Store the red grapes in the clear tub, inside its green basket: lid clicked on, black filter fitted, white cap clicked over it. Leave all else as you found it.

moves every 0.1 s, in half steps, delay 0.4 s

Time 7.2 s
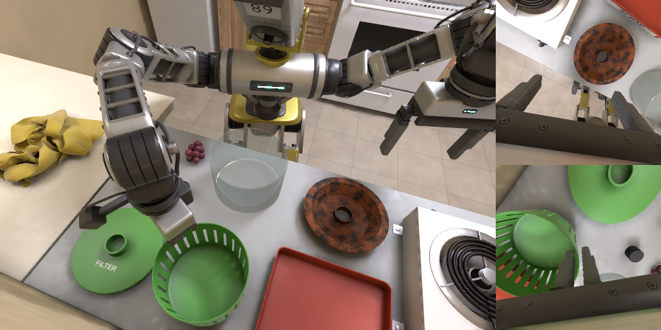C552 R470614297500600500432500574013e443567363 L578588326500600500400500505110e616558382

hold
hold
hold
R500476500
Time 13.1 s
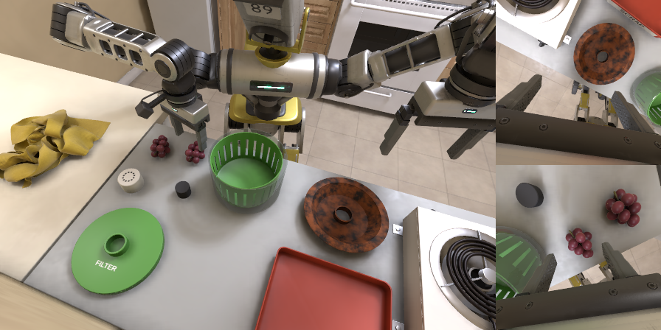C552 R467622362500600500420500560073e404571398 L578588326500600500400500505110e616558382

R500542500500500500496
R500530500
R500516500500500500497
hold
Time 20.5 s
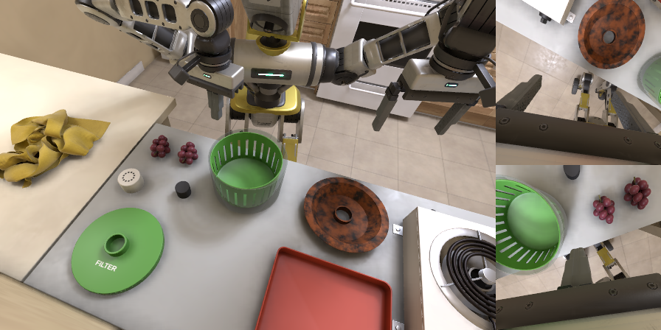C552 R484603364498600496412500548000e423557402 L579588341500600500400500505110e617558397

R494504500500540500500e507488515
R494504500498538501503
R492504500498538501500
R492504500500538500503e494506495
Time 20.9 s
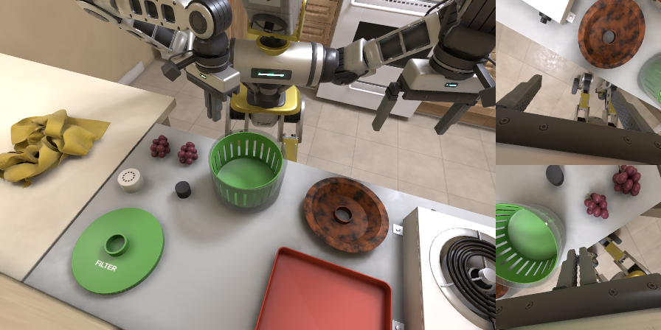C552 R482604364496600496427500568006e424556404 L579588341500600500400500505110e617558397

R492504500500538500500e494506494
R492504500500538500503
R492504500499538502500
R494504500499538502503
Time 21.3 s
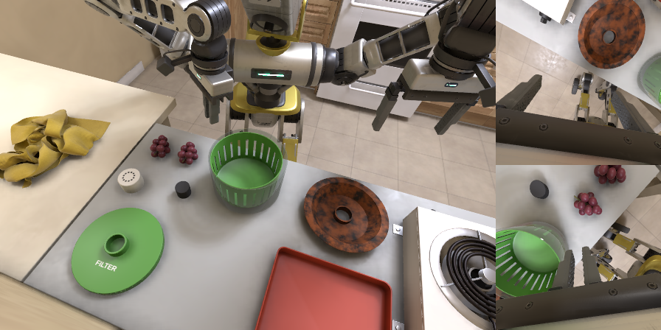C552 R481605364495600497450500587014e424554406 L579588341500600500400500505110e617558397

R494506500500538500500e500502500
R494506502500538500503e494508495
R492506500500538500500
R492504500501538502503e495504497
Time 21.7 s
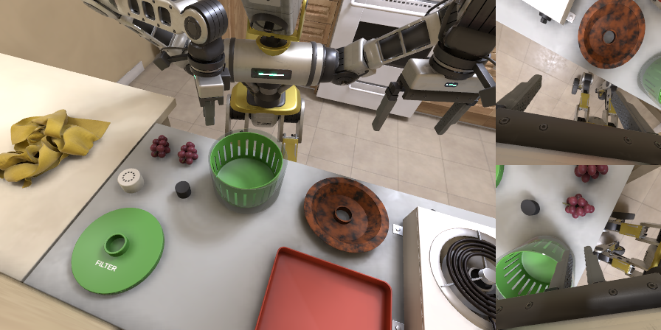C552 R479606364493600498477500597020e424554406 L579587341500600500400500505110e617558397

R492504502501538502500
R492506502500538500503
R494506502500538500500e493508496
R494504500501538502503
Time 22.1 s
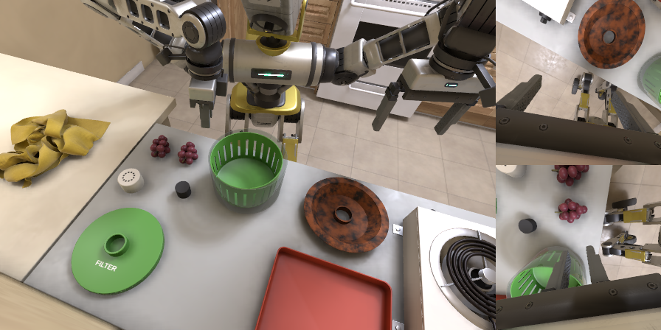C552 R478607364493600500506500600026e423555406 L579588341500600500400500505110e617558397

R494506500501538502500
R494506502500538500503
R492506502500538500500e490512495
R492506500501538502503e489514491
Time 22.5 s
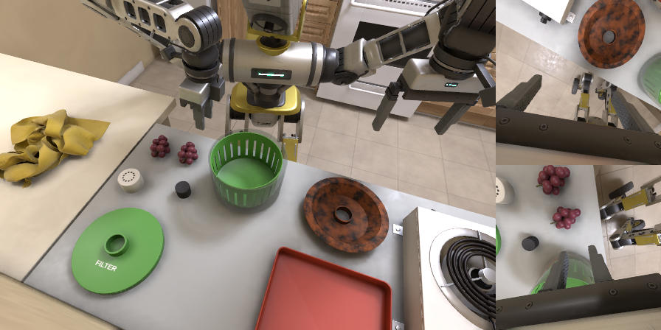C552 R476608364493600503534500594032e422556406 L579587341500600500400500505110e617558397

R494506500501538502500
R494504500500538500503
R494504500500538500500
R494506500500538500503e491510497
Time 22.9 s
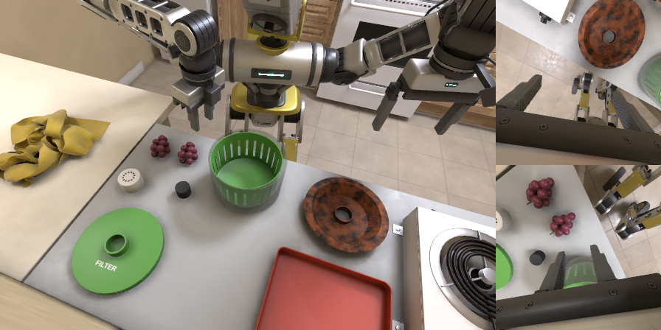C552 R475609364493600505560500580038e421556405 L579588341500600500400500505110e617558397

R494506502501538502500
R492508502501538502503
R494506502500538500500e492506502
R494506500500538500500e486516496
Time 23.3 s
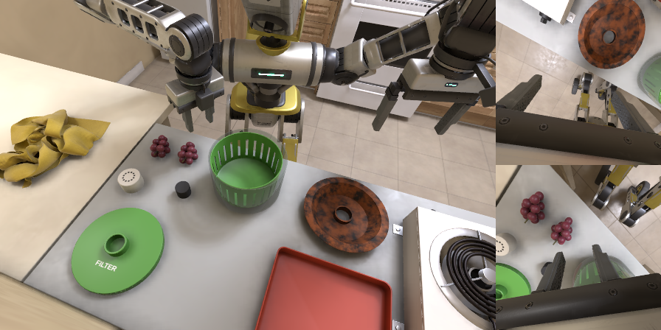C552 R473610364495600508580500560044e420557406 L579588341500600500400500505110e617558397

R494506500502538499500
R494506500502538499506
R494506500500538500500
R494506500500538500500e487514498
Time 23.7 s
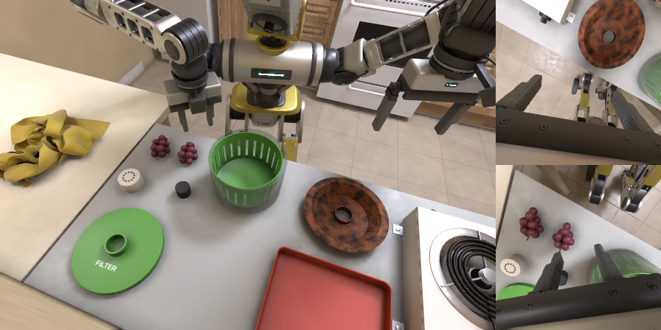C552 R472612365496599509594500534050e418559406 L579588341500600500400500505110e617558397

R494506500500538500500
R494508500500538500505
R494508502500538500500
R496506501502538499504e487516498
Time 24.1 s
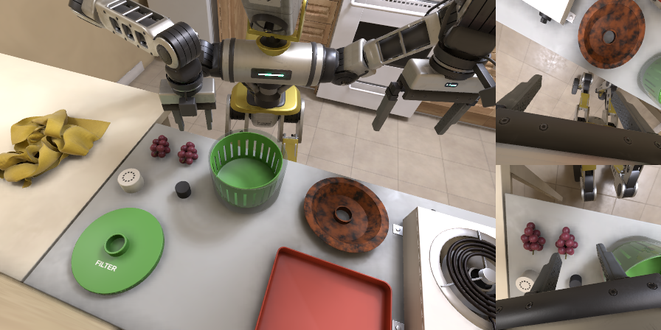C552 R470613365500599511600500506056e416560406 L579588341500600500400500505110e617558397

R494506500502538499500
R493508498500538500500
R494506500500538500500
R494506500502538499506e485516500
